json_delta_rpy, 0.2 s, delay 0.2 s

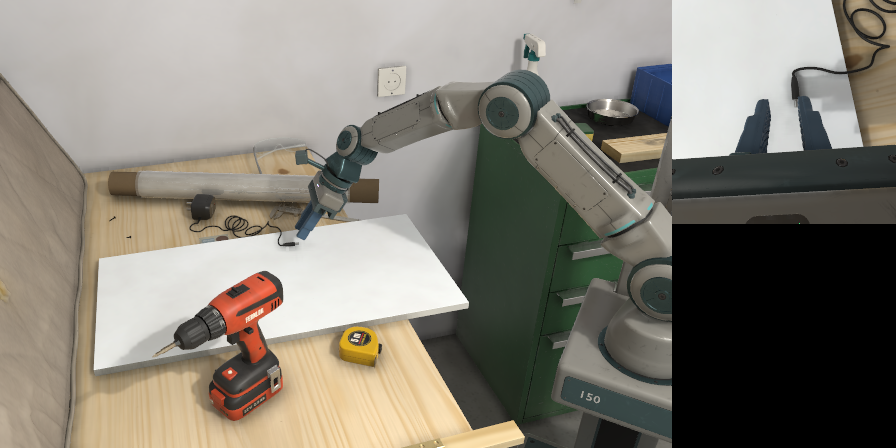R 67 -706 64, 33 -42 -85, -79 -61 -1, 26. Camera 1103 -43 830, -74 -42 -52, -49 87 0

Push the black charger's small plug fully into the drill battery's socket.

{"arm": {"position": {"x": 0.7, "y": -4.8, "z": 4.4}, "rotation": {"roll": 5.8, "pitch": 4.5, "yaw": -0.5}, "grip": 0.26}}
